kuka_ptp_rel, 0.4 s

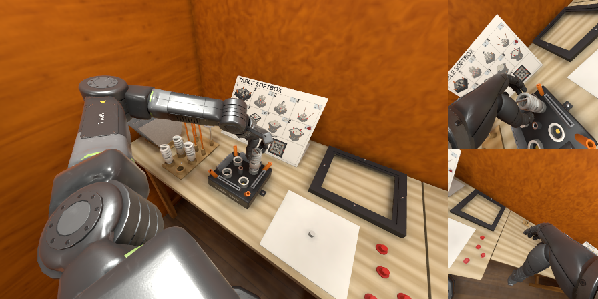R joints 101 59 -52 119 -96 108 -125, 391 -256 1212, 0 0 -100, 100 0 0, 96, tips 15 -12 123, 21 106 124, 4 106 125, -13 107 122, -28 104 102. L joints 105 74 -112 122 57 -58 58, 445 312 952, -1 0 -100, -100 2 1, 49, tips 15 -14 124, 24 -78 125, 6 -79 125, -10 -40 66, -21 -39 60. Torso joints 302. Base. Head 46 42. Camera 65 61 1398, 49 53 -69, 72 -69 -2

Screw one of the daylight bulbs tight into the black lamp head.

R: PTP_REL {A1 0.01, A2 -0.01, A3 0.01, A4 0.05, A5 0.01, A6 0.02, A7 0.05}
L: PTP_REL {A1 -1.85, A2 -13.74, A3 1.55, A4 -1.89, A5 -0.27, A6 -29.69, A7 46.09}
L: GRIP(49.2)
